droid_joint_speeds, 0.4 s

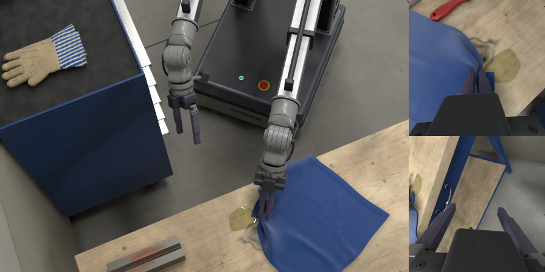R joints -11 82 117 14 -54 36, 767 15 930, 54 30 -79, -33 -78 -52, 80. L joints 9 149 174 0 -53 0, 906 301 926, 59 9 -80, 15 -99 0, 7. Torso joints 629. Camera 1436 458 2708, -35 -20 -91, -39 92 -6

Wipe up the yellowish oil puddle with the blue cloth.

[0.00, 0.001, 0.001, 0.00, 0.00, 0.00, 0.00, -0.06, 0.053, 0.052, 0.00, -0.11, 0.01, 0.93, 0.000]
